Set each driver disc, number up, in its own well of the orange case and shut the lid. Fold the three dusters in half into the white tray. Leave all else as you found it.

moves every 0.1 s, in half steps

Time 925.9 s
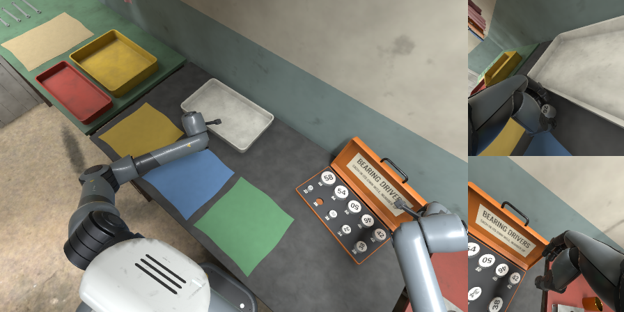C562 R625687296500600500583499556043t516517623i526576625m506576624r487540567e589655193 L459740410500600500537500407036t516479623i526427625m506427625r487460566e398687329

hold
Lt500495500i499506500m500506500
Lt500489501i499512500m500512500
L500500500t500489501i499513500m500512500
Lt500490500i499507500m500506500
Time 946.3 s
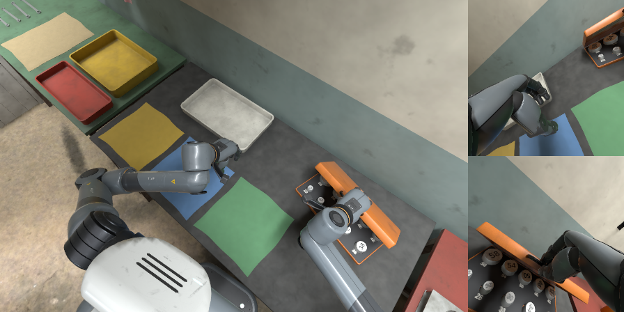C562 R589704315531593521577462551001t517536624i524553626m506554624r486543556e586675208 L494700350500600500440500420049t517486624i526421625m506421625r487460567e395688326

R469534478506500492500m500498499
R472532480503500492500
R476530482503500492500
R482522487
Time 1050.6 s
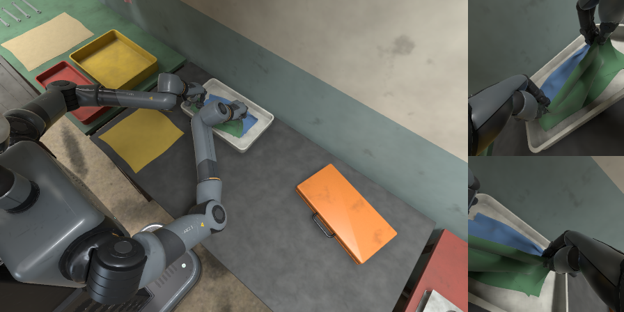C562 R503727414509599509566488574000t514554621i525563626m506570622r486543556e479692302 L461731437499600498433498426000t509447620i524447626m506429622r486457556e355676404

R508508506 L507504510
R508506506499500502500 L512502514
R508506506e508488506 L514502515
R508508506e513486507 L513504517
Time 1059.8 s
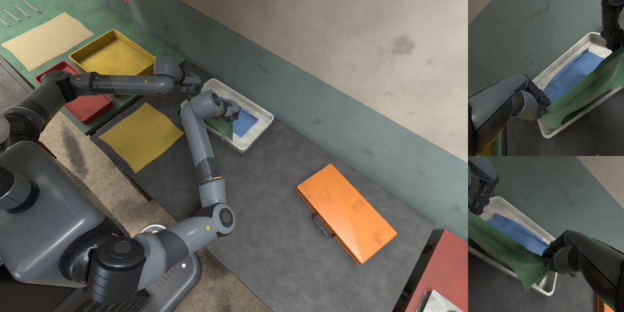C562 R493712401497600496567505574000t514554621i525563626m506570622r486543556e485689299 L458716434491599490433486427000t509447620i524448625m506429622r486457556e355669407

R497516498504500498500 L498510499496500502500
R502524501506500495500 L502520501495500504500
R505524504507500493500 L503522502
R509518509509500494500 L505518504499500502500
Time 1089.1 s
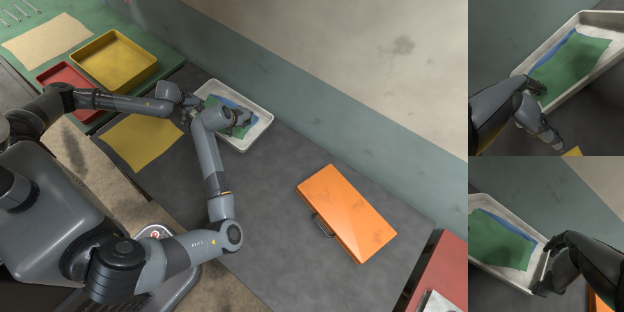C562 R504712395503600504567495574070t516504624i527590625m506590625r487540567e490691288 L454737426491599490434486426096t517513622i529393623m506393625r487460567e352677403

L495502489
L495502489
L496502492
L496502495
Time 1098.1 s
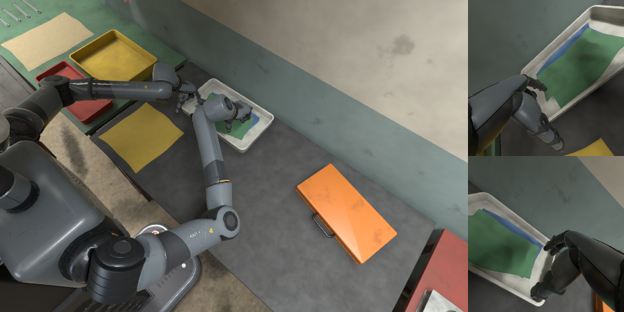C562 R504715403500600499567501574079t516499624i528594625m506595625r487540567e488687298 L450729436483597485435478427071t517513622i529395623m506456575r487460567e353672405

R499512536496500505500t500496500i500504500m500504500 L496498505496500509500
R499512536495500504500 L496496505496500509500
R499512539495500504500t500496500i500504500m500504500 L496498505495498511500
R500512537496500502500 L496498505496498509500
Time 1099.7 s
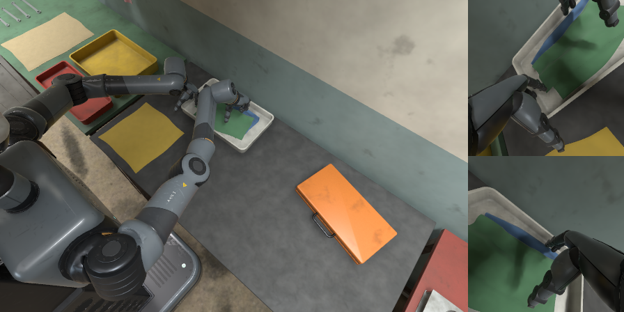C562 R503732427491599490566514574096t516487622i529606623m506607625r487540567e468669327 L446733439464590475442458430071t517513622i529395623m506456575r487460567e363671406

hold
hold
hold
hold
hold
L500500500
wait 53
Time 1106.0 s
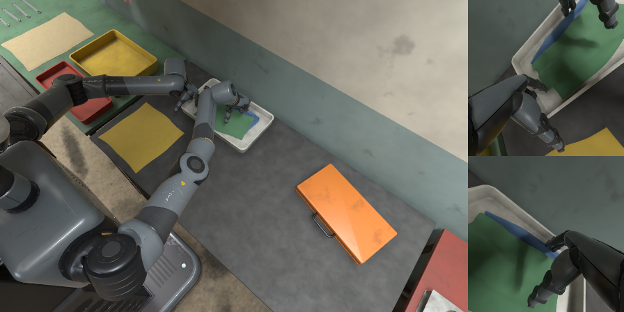C562 R503734427491599490566514573096t516487622i529606623m506607625r487540567e467668327 L446734439465590475443458430071t517513622i529395623m506456575r487460567e363672406

R500510500e500492503
R503508500e498496503 L500502500
R501508498e498500503 L498502499
R498508499e496498505 L498502499
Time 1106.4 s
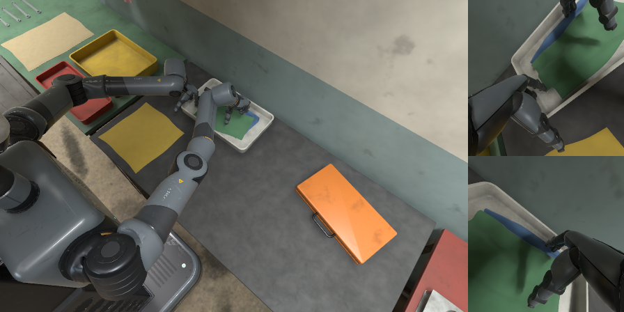C562 R503736427491599490566514573096t516487622i529606623m506607625r487540567e467667328 L446734439465590475443458430071t517513622i529395623m506456575r487460567e363672406

R500508500e494496505
R500508500e493498507
R501510498e491498509
R501508498e486494509
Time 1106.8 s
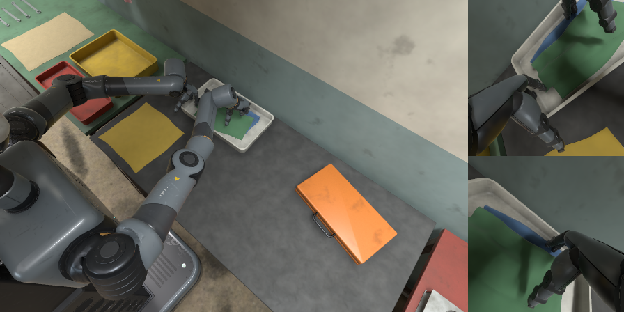C562 R503738427491599490567514573096t516487622i529606623m506607625r487540567e465667329 L446735439465590475443458430071t517513622i529395623m506456575r487460567e363672406

R499506502e484492508
R497506500e494494508
R501508498e502496504
hold
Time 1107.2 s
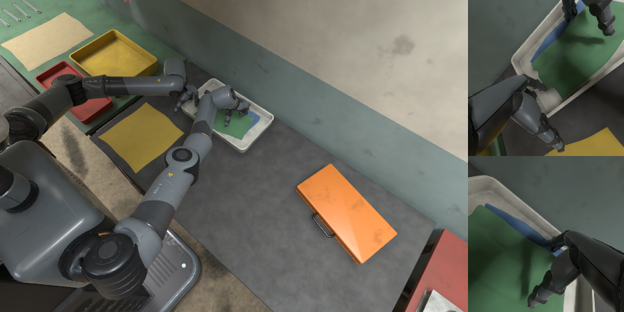C562 R503739427491599490567514573096t516487622i529606623m506607625r487540567e463665330 L446735439465590475443458430071t517513622i529395623m506456575r487460567e363672406

hold
hold
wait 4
L500502500
L500504500500502500500
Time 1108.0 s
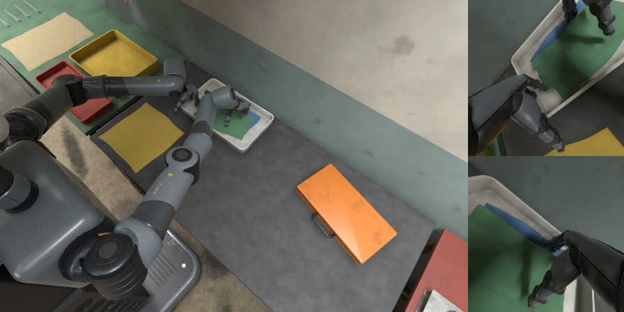C562 R503739427491599490567514573096t516487622i529606623m506607625r487540567e463665330 L446735439465590475443458430071t517513622i529395623m506456575r487460567e363672406

L500504500
L500504500
Rm500500499 L500504500
L500504500
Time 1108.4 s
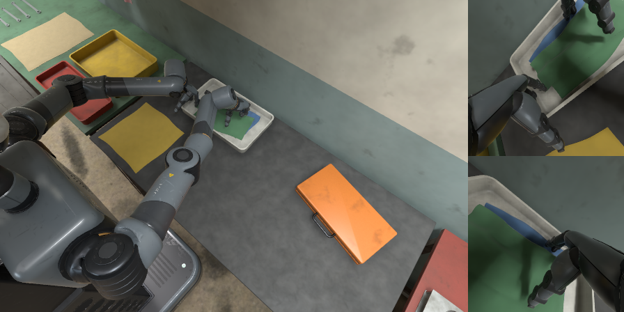C562 R503740427491599490567514573096t516487622i529606623m506607624r487540567e464665330 L446736439464590475442458430071t517513622i529395623m506456575r487460567e363672406

L500504500
L500506500
Rm500500501 L500500500i500499500
hold
L500500500
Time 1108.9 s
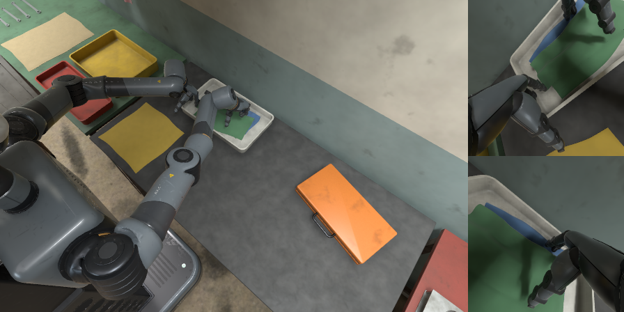C562 R503740427491599490567514573096t516487622i529606623m506607624r487540567e464665330 L446736439465590475442458430071t517513622i529395624m506456575r487460567e363672405

hold
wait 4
Li500500499
L498502499
L498502496
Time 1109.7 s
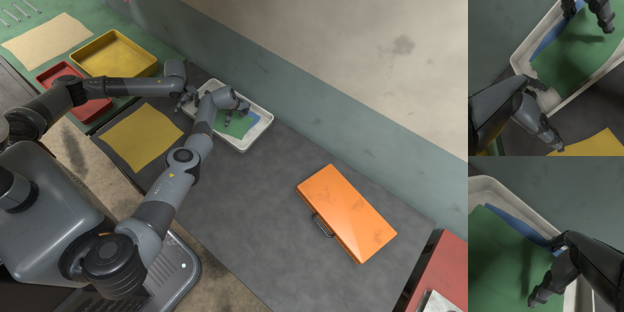C562 R503739427491599490567514573096t516487622i529606623m506607625r487540567e464665330 L446736439465590475442458430071t517513622i529395623m506456575r487460567e363672405

L496504495i500501500
L496504492i499503501
L495502489i499505502
L495502489i499507502
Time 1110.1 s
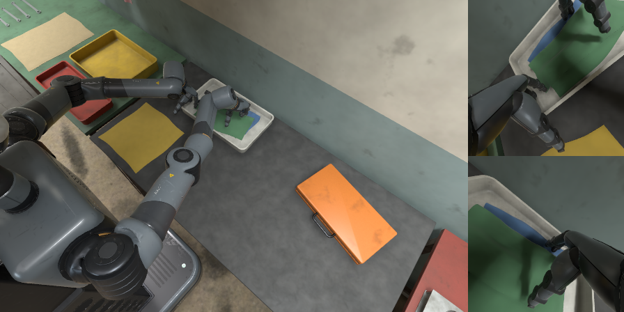C562 R503739427491599490567514573096t516487622i529606623m506607625r487540567e464665330 L445736437465590475442458430070t517513622i529398624m506456575r487460567e361672405

L494502491i499507502
L494500491i499507502
Rm500501499 L494500491i499505502
Li499504501
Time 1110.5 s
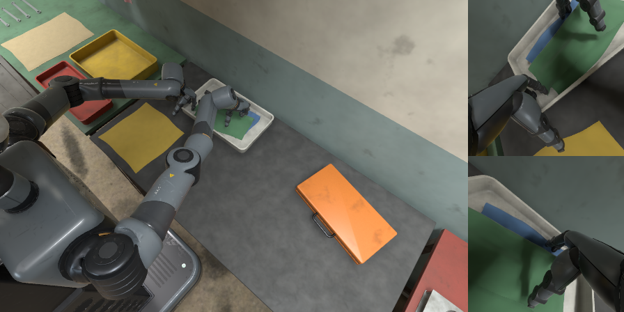C562 R503740427491599490567514573096t516487622i529606623m506607624r487540567e464665330 L444736435465590475442458430066t517513622i528405626m506456575r487460567e360673405

hold
hold
Rm500500501 Li501492499
Li501489498
Li501489497
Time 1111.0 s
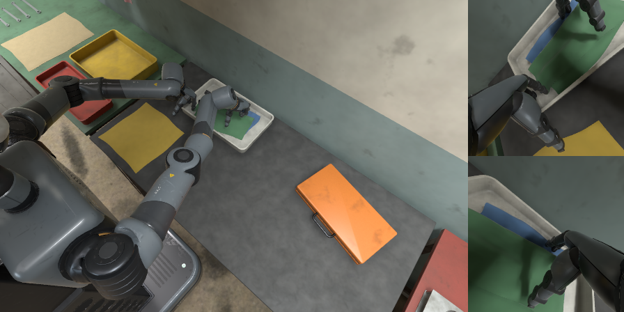C562 R503739427491599490567514573096t516487622i529606623m506608625r487540567e464665330 L444736435465590475442458430068t517513622i528401626m506456575r487460567e360673405

Rm500499500 Li501492497
Li500495498
Li500494498
Li500493498
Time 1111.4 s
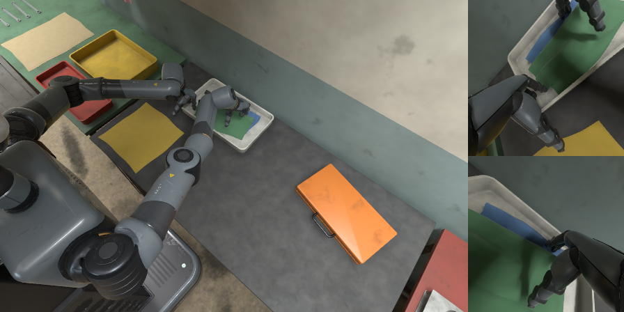C562 R503739427491599490567514573096t516487622i529606623m506607624r487540567e464665330 L444736435465590475442458430070t517513622i529396624m506456575r487460567e360673405

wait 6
Li500498499
hold
hold
Li500498499
hold
Rm500501500
hold
hold
hold
hold
hold
Li500496498
Rm500500501
hold
hold
Li500495498
hold
Rm500500499
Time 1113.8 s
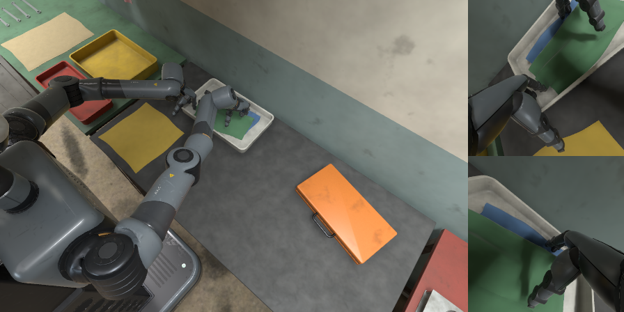C562 R503739427491599490567513573096t516487622i529606623m506607625r487540567e464665330 L444736435465590475442458430071t517513622i529394624m506456575r487460567e360673405

hold
hold
hold
hold
hold
Li500497498
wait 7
Li500496498
Li500495497
hold
hold
Rm500500501 Li500494497
hold
hold
hold
Li500494497
hold
Rm500500499
hold
hold
hold
hold
Rm500499500
hold
hold
hold
Rm500500501 Li500496497
hold
hold
hold
hold
Li500496498
hold
hold
hold
Rm500500499
hold
Li500497498
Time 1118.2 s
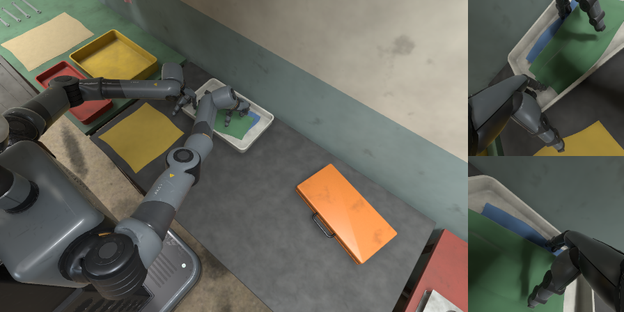C562 R503740427491599490567514573096t516487622i529606623m506607624r487540567e464665330 L444736435465590475442458430072t517513622i529393623m506456575r487460567e360673405

hold
hold
Rm500500501
hold
hold
hold
Li500496498
hold
Rm500501500
hold
hold
hold
hold
Rm500500499 Li500496497
hold
hold
hold
hold
Rm500500501
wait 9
Rm500500499
hold
hold
hold
Rm500500501
Li500495497
hold
hold
hold
hold
hold
hold
Li500496498
hold
Rm500500499
hold
hold
hold
Rm500500501
hold
hold
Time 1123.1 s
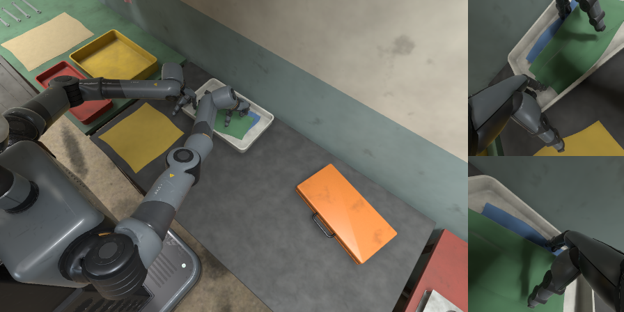C562 R503740427491599490567514573096t516487622i529606623m506607624r487540567e464665330 L444736435465590475442458430072t517513622i529393623m506456575r487460567e360673405

hold
hold
hold
hold
hold
hold
hold
hold
hold
Rm500500499
hold
hold
hold
Rm500500501
hold
hold
hold
hold
hold
hold
hold
hold
hold
hold
hold
hold
hold
Rm500500499
hold
hold
hold
Rm500500501
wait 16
Rm500499499
hold
hold
hold
Rm500501501
hold
hold
hold
hold
hold
hold
hold
hold
hold
hold
hold
hold
hold
hold
hold
Rm500500499 Li500496498
hold
hold
hold
Rm500500501
hold
hold
hold
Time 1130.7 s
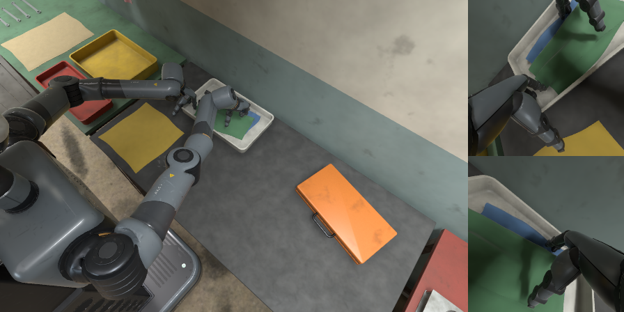C562 R503740427491599490567514573096t516487622i529606623m506607624r487540567e464665330 L444736435465590475442458430072t517513622i529393623m506456575r487460567e360673405

hold
hold
hold
hold
hold
hold
hold
hold
hold
hold
hold
hold
Rm500500499
hold
hold
hold
Rm500500501
hold
hold
hold
hold
hold
hold
hold
hold
hold
hold
hold
hold
hold
hold
hold
hold
Rm500500499
hold
hold
hold
Rm500500501
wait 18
Rm500501499
hold
hold
hold
Rm500500501
hold
Rm500499501
hold
hold
hold
hold
hold
hold
Li500495497
hold
hold
Rm500500499
hold
Li500496498
hold
Rm500500501
hold
L500504500
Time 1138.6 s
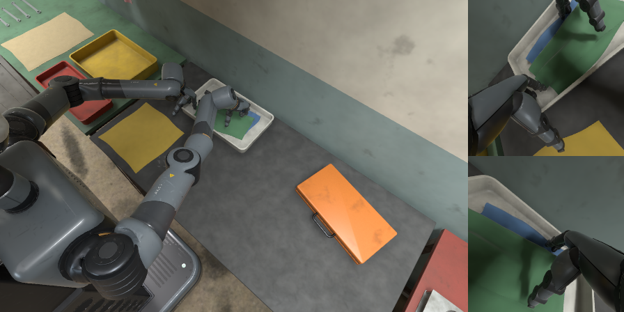C562 R503739427491599490567514573096t516487622i529606623m506607625r487540567e464665330 L444736435465590475442458430072t517513622i529393623m506456575r487460567e360673405

L500504497
L499504494
L500504493
L500504490
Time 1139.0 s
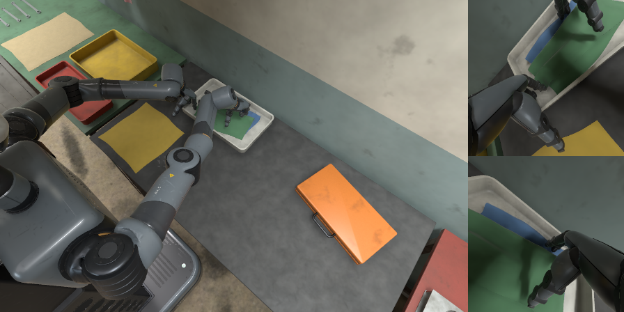C562 R503739427491599490567514573096t516487622i529606623m506607625r487540567e464665330 L444736434465590476442459430072t517513622i529393623m506456575r487460567e359673405

L500506490
L499506492
L500506490
L500506490
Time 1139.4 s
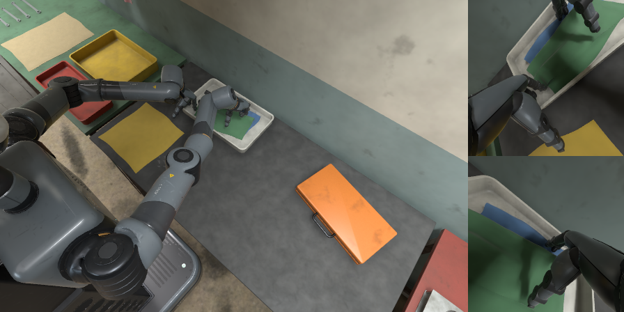C562 R503739427491599490567514573096t516487622i529606623m506607625r487540567e464665330 L444736432465591476442459430072t517513622i529392623m506456575r487460567e359673405

hold
Li500497498
hold
Rm500499499
hold
Li500497498
Rm500501500 Li500497498
Li500497498
Li500497498
Li500497498
Li500497498
Li500497498
Li500498498
hold
hold
Li500497498
L498506496
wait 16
Li500496498
hold
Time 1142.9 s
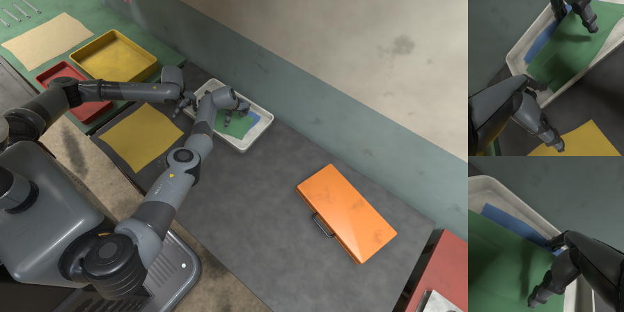C562 R503739427491599490567514573096t516487622i529606623m506607624r487540567e464665330 L444736432465591476442459430072t517513622i529393623m506456575r487460567e359673405

L495506496
L495504494
L495504494
L495504494
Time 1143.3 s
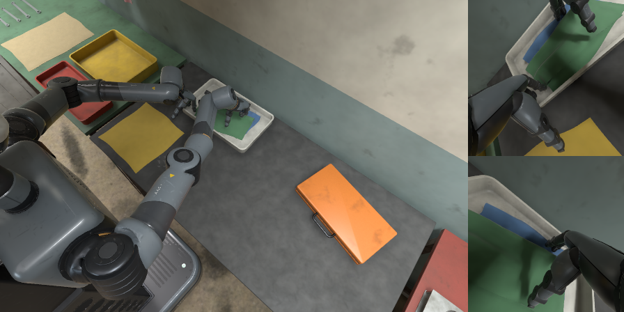C562 R503740427491599490567514573096t516487622i529606623m506607624r487540567e464665330 L444736431465591476442459430072t517513622i529392623m506456575r487460567e358673405

L493504493i500497498
L493504493i500497498
L492504494i500498498
L494504495
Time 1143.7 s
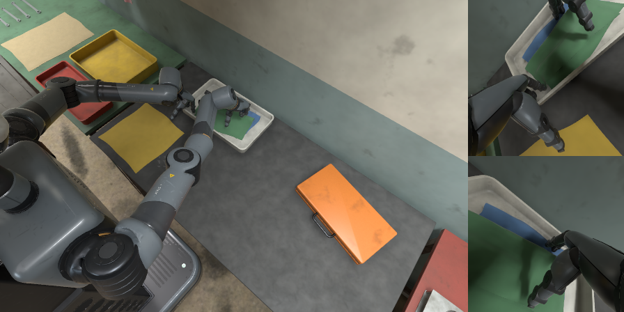C562 R503740427491599490567514573096t516487622i529606623m506607624r487540567e464665330 L443736430465591476442459430072t517513622i529392623m506456575r487460567e357674405

L495504494
L495504494
hold
L497504498
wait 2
